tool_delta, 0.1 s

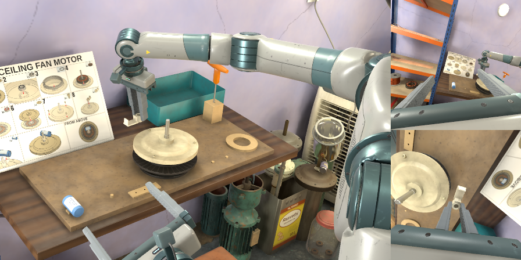R -97 781 1481, 15 97 21, -81 0 59, 23. L -74 613 774, -54 8 84, 74 -43 51, 128. Base. Camera 920, 5 48 87, 100 -10 0

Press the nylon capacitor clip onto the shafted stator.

R498464473513500546489 L500500500 B500500500
